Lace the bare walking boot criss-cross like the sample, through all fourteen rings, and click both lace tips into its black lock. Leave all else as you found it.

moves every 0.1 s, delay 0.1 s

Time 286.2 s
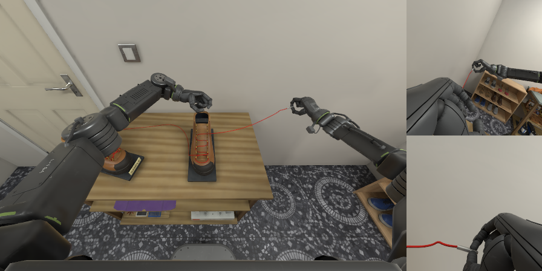C550 R604613386468566568482425564000t515531590i516543592m506537554r492535549l482534544e614575273 L505595359555543428421500439006t515474591i515447592m505464562r492466555l482467550e434571308 E500550

R456493492494498492500
R447492491492497490500
R440492490490497489500
R437492490489497489500
R435492490490497488500
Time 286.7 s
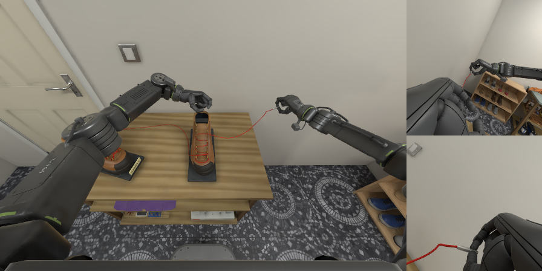C550 R584611383476577559471437572000t515531590i516543592m506537554r492535549l482534544e617570271 L505594359555543428421500439006t515474591i515447592m505464562r492466555l482467550e434571308 E500550

R436491489490497488500
R439490485493497488500
R443488480497497488500
R447486473503497487500
R451483468509497487500
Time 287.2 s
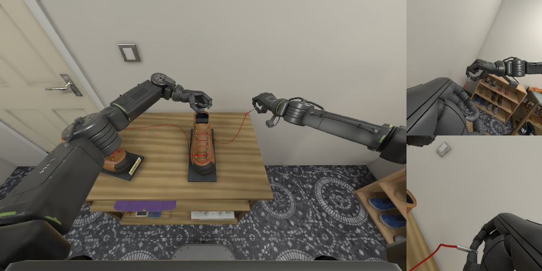C550 R557607377489586549458451576000t515531590i516543592m506537554r492535549l482534544e615560278 L506595359555542428421500439006t515474591i515447592m505464562r492466555l482467550e435571308 E500550

R455480463514497488500
R458479461517497489500 L501499497
R459478460518497489500 L508503494500497500500
R460479461518497489500 L516507490500494500500e490506496
R463480464516497489500 L524511485500491500500e485509494
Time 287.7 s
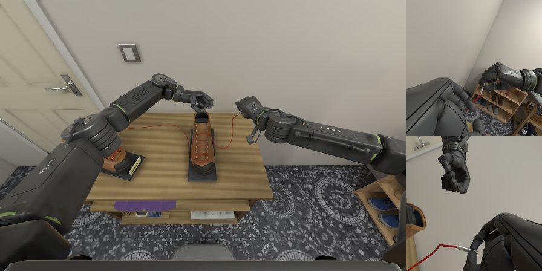C550 R538598361502574567445445562000t515531590i516543592m506537554r492535549l482534544e614565278 L507595358556543429422500438006t515474591i515447592m505464562r492466555l482467550e434572308 E500550

R467483468514498490500 L527513482500491500500
R475487475511498493500e490504511 L526513482500492500500
R484492483508499495500 L521511484500494500500
R492496491 L515508488
L508504492
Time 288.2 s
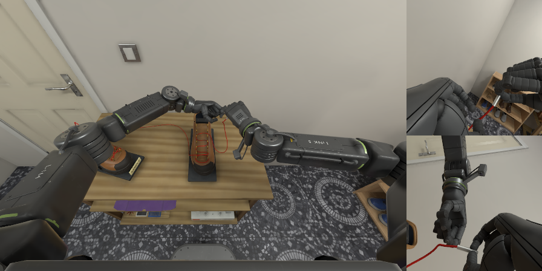C550 R527591351509560580436442550000t515531590i516543592m506537554r492535549l482534544e610568282 L519601352564543436429500429006t515474591i515447592m505464562r492466555l482467550e429576305 E500550

L503502496
hold
L500500498
hold
hold
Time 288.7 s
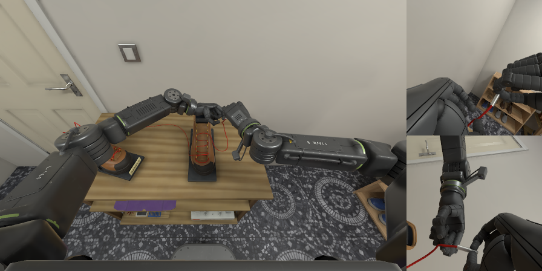C550 R526591350509559580436442550000t515531590i516543592m506537554r492535549l482534544e610569282 L520602350564543436430500429006t515474591i515447592m505464562r492466555l482467550e428577304 E500550

hold
L499499499
R500500499
hold
hold
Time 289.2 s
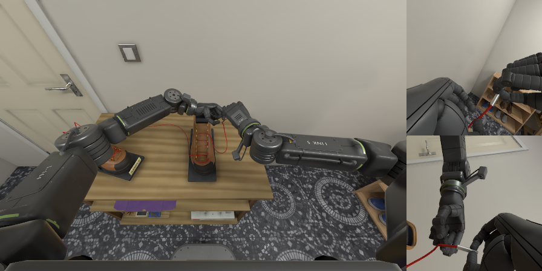C550 R526591350509559580436442550000t515531590i516543592m506537554r492535549l482534544e610569282 L520602350564543436430500429006t515474591i515447592m505464562r492466555l482467550e428577304 E500550

hold
hold
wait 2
L500501498
L501503498
L503504497
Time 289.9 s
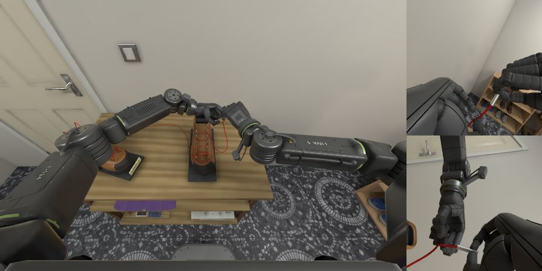C550 R526591350509560580436442550000t515531590i516543592m506537554r492535549l482534544e610569282 L520602350564543436430500429006t515474591i515447592m505464562r492466555l482467550e428577304 E500550

L503505497
L503504497
L502503497
hold
L500500498
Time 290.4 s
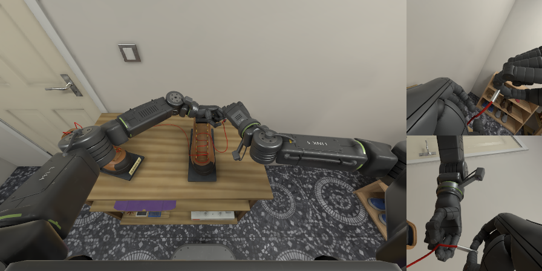C550 R526591350509560580436442550000t515531590i516543592m506537554r492535549l482534544e610569282 L522604350564543436430500429006t515474591i515447592m505464562r492466555l482467550e429578304 E500550

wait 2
Lt500495500i501505500
hold
Li501505500
Lt500498500i501505500
Lt500498500i501505500
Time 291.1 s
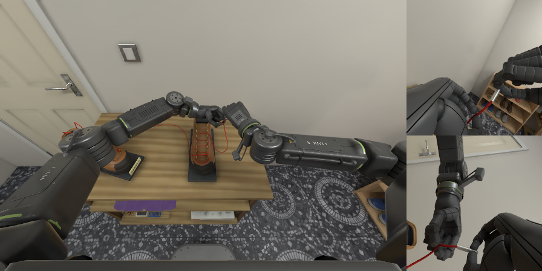C550 R526591350509560580436442550000t515531590i516543592m506537554r492535549l482534544e610569282 L522604350564543436430500429000t515470591i516452592m505464562r492466555l482467550e429579304 E500550

Lt500497500i500505499
Lt500496500i500505499
Li500505498
Lt500495499i501505498
Lt500498498i501503498
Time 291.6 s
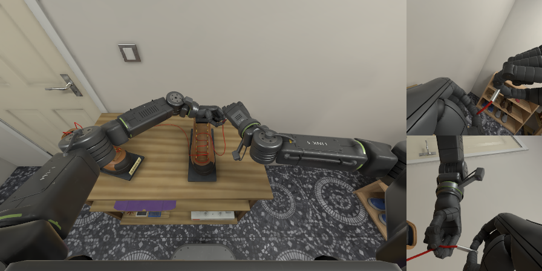C550 R526591350509560580436442550000t515531590i516543592m506537554r492535549l482534544e610569282 L522604350564543436430500429000t515468592i516456593m505464562r492466555l482467550e429579304 E500550

Lt500495497i501505496m500500499r500500499l500500499
Li501506496m500500497r500500497l501500498
Lt500494497
Lm500500497l501500498
Lm500500497r500500498l500500498
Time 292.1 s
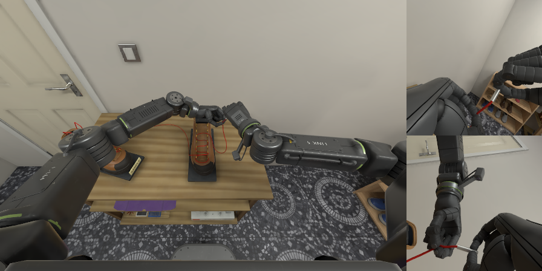C550 R526591350509560580436442550000t515531590i516543592m506537554r492535549l482534544e610569282 L522604350564543436430500429000t515468591i516457592m505464559r492466553l483467548e429579304 E500550

Lr500500498l500500498
Lm500500497r500500498l500500498
Lr500500498
Ll500499498
Ri501495497r499501499 Lm500499499r499499498
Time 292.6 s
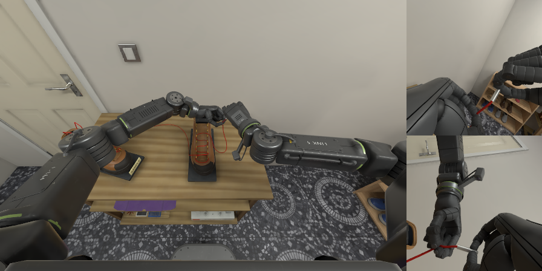C550 R526591350509560580436442550000t515531590i516543592m506537554r492535549l482534544e610569282 L522604350564543436430500429000t515468591i516457592m505463555r492466550l482467545e429579304 E500550

Lm500499499
Ll500499499
Lr500499499
hold
hold
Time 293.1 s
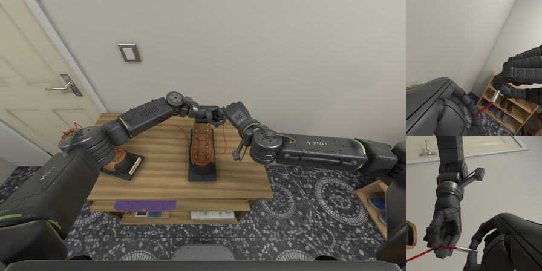C550 R526591350509560580436442550000t515531590i518543592m506537554r491536548l482534544e610569282 L522604350564543436430500429000t515468591i516457592m505462554r491465548l482466544e429579304 E500550

hold
Rt501503499i500497498
Rt500501500i500499500
Rt500499500i500501500
Rt500498500i500501500
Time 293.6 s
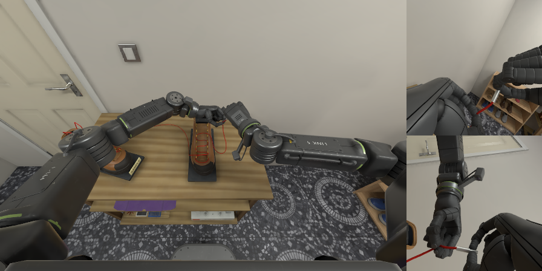C550 R526591350509560580436442550000t515531591i518543593m506537554r491536548l482534544e610569282 L522604350564543436430500429000t515468591i516457592m505462554r492465548l482465544e429579304 E500550

Rt500498500i500502500
Rt500497500i500503500
Rt500494500i499509500m500500502r500500501l500500501
Rt500496500m500500505r500500503l500499503
Rt500499500m500499506r500500503
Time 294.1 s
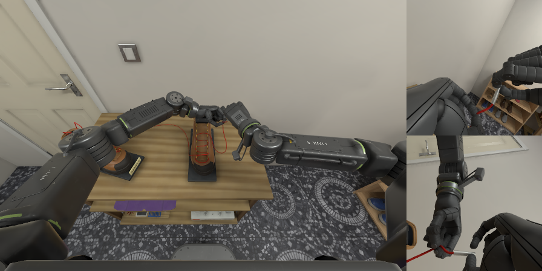C550 R526591350509560580436442550005t514526590i517550592m506537555r491536549l482534544e610569282 L522604350564543436430500429000t515468591i516457592m505462554r492465548l482465544e429579304 E500550

Ri498501499m500500505r500500503
Rm500500503l500500501
Rr500500502l500500501
Rm500500501l500500501
Rr500500502l500500501
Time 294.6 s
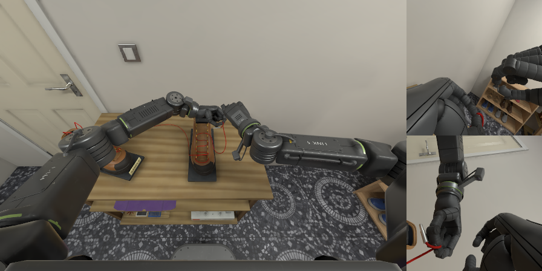C550 R526591350509560580436442550006t514526590i515553592m506537561r491535553l482533547e610569282 L522604350564543436430500429000t515468591i516457592m505462554r492465548l482465544e429579304 E500550

R500499498l500500501
R501497495l501500501
R501495492r500499501 L499499499501501501500
R502493489501499499500l501500501 L499498499504503502500
R501495488502499497500 L499497499507506505500
